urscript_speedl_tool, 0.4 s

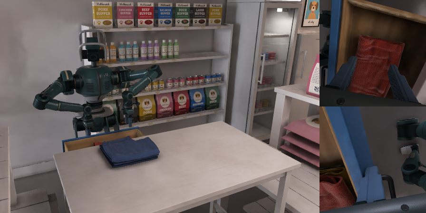R -495 870 1853, 4 100 -6, -45 8 89, 0. L -213 772 1866, 1 100 0, 45 0 -89, 56. Base. Camera 1723, 0 33 95, 100 -1 0

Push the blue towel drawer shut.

speedl(in_tool([-0.002, -0.082, 0.013, 0.22, 0.00, 0.00]), a=5) # right
rq_move(254) # right
speedl(in_tool([0.000, 0.000, 0.000, 0.00, 0.00, 0.00]), a=5) # left
rq_move(125) # left
set_base([-0.001, -0.001, -0.001])
